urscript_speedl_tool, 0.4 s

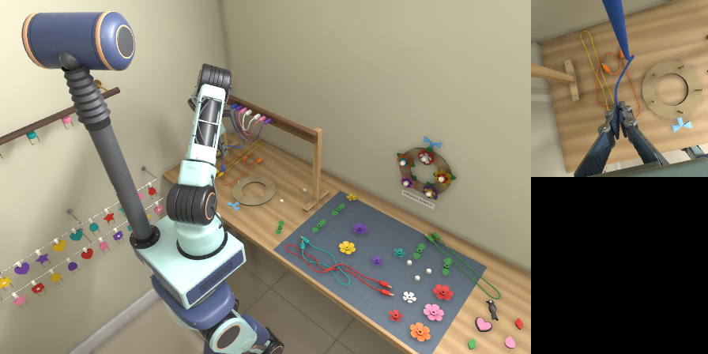R -255 979 1349, 17 97 19, 72 1 -70, 2. Base. Camera 1123, -5 65 76, 100 7 0

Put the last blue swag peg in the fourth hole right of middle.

speedl(in_tool([0.000, -0.001, -0.003, 0.00, 0.00, 0.00]), a=5)
rq_move(255)
set_base([0.000, 0.000, 0.000])
